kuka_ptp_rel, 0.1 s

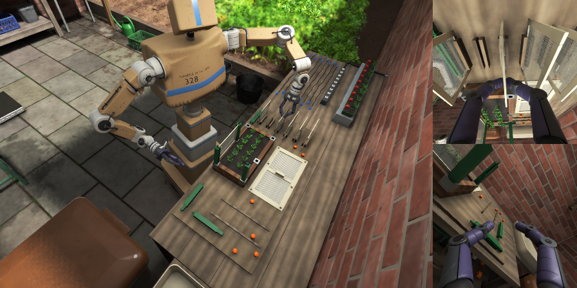R joints 4 66 -84 112 72 6 83, 362 -342 145, 97 25 0, 16 -60 78, 38, tips 0 -28 146, 0 27 147. L joints 105 49 -123 80 -54 26 -40, 460 355 138, 9 -33 -94, 97 25 1, 0, tips 0 8 145, 0 -7 146. Torso joints 557. Base. Camera 903 -611 1073, -45 42 -79, 64 76 4

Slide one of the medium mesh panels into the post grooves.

R: GRIP(38.4)
L: PTP_REL {A1 0.40, A2 0.05, A3 0.07, A4 0.20, A5 -0.36, A6 0.09, A7 0.09}
L: SET_thumb({thumb_x 0.0, thumb_y -1.7, thumb_z -2.4})
L: SET_index({index_x 0.0, index_y 1.8, index_z -3.3})
